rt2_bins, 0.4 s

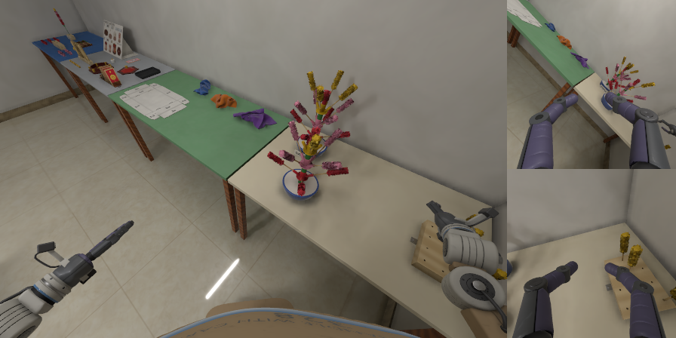R 311 -614 239, 57 -66 -49, -82 -54 -21, 41, tips 0 -29 146, 0 29 147. L 347 312 273, 83 -53 -16, -28 -65 70, 41, tips 0 29 146, 0 -29 147. Base. Head -6 49. Camera 90 -8 765, 66 -7 -75, -10 -99 0

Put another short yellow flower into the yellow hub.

0 61 102 113 93 131 118 172 128 128 128 128 128 128 128 128 128 128 128 128 172 128 128 128 128 128 128 128 128 128 128 128
